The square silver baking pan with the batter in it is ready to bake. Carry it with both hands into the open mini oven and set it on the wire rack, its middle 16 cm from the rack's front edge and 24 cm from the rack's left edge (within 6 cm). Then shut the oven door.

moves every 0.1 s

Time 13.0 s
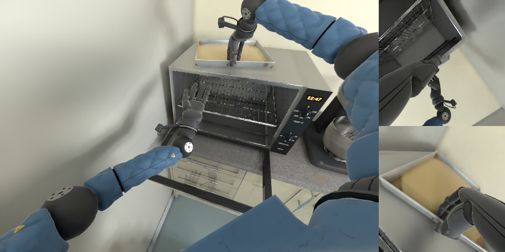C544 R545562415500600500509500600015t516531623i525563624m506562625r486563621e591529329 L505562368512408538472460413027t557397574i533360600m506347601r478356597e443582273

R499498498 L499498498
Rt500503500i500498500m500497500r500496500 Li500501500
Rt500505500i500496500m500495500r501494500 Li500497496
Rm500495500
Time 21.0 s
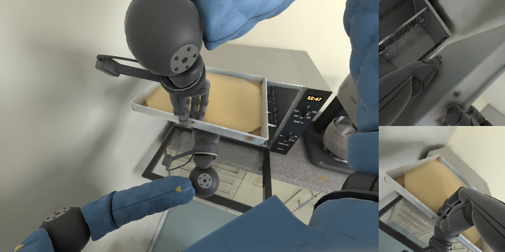C544 R499558317500600500530500595000t517538623i524552623m506552624r487551620e561492320 L509552336504409542492458410029t557397574i533357596m506346600r478355596e439592266

L499497498i500497494r500504505
R499502499e500508504 L499500498i500497493r500503504e500501502
R499509498e499519508 L499506498i500501501m500505506e500507503
R500516498e499529510 L499513499i499504506m500506506r501505505e500515503
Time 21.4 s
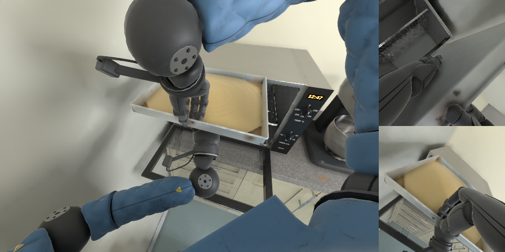C544 R499559317500600500530500595000t517538623i524552623m506552624r487551620e560492322 L509553336504409542492458410030t557397574i534355592m506346600r478355596e439590266

R500521499e499534511 L499519499i499505507r501505506e501521502
R499525499e497535511 L499523499i500502503m500506506e501523501
R499525498e497533510 L499522498i500501501m500505506e501522501
R500521498e498529508 L499518498i500501502m500506507e501521502
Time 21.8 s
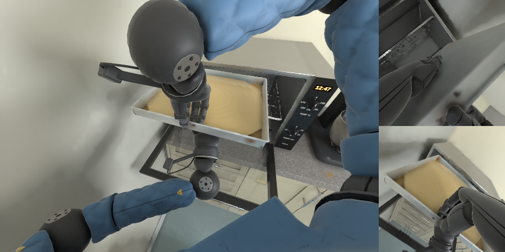C544 R500560316500600500530500595000t517538623i524552623m506552624r487551620e560497325 L510555335504409542492458410028t557397574i533358596m506347601r478356597e440591265

R500519498e499527506 L499516498e501520502
R499519498e499527506 L499516498e501520502
R499519498499500500500e498527506 L499516498i500499500e500520503
R499519498t506536480m500486492r500495498e499527506 L499515498m500505505e500520503
